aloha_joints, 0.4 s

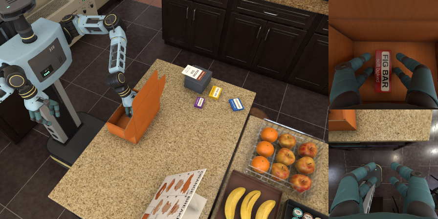R joints 117 76 -81 135 -72 103 -28, 348 -251 1058, 24 0 -97, 0 -100 0, 30, tips 19 -23 131, 19 23 131, -19 22 131, -19 -23 131. L joints 106 14 -114 84 -102 62 -14, 603 30 898, 50 0 -87, 1 -100 0, 52, tips 19 34 131, 19 -34 131, -19 -33 131, -19 33 131. Torso joints 624. Base. Camera 1046 -546 1883, -28 53 -80, 89 46 -1
[1.844, 0.253, -1.991, 1.460, -1.785, 1.076, -0.249, 0.47, 0.019, 0.034, 0.131, 0.019, -0.034, 0.131, -0.019, -0.033, 0.131, -0.019, 0.033, 0.131, 2.050, 1.327, -1.414, 2.363, -1.258, 1.799, -0.492, 0.27, 0.019, -0.023, 0.131, 0.019, 0.023, 0.131, -0.019, 0.022, 0.131, -0.019, -0.023, 0.131, 0.624, 0.000, 0.000, 0.000]

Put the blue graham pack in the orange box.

[1.985, 0.318, -1.889, 1.518, -1.661, 1.214, -0.329, 0.47, 0.019, 0.035, 0.131, 0.019, -0.034, 0.131, -0.019, -0.034, 0.131, -0.019, 0.034, 0.131, 2.050, 1.327, -1.414, 2.363, -1.257, 1.799, -0.492, 0.27, 0.019, -0.023, 0.131, 0.019, 0.023, 0.131, -0.019, 0.023, 0.131, -0.019, -0.023, 0.131, 0.624, 0.000, 0.000, 0.000]
